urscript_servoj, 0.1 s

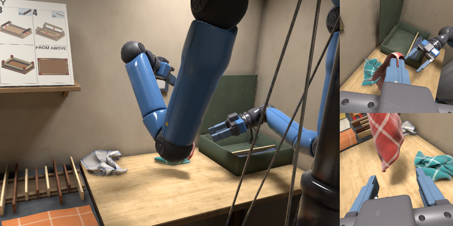R joints 10 -10 110 61 -81 -74, 455 -86 178, 39 81 -44, 90 -43 0, 70. L joints 9 13 126 63 -104 -41, 497 83 385, 30 -83 -47, -94 -34 0, 2. Torso joints 755. Base. Camera -424 577 549, 85 -45 -26, -45 -89 5
servoj([0.1775, -0.1734, 1.9234, 1.0711, -1.4140, -1.2900]) # right
rq_move(64) # right
servoj([0.1497, 0.2264, 2.2014, 1.1005, -1.8116, -0.7216]) # left
rq_move(250) # left
set_torso([0.755])
set_base([0.000, 0.000, 0.0000])

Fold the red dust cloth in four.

rq_move(255) # left
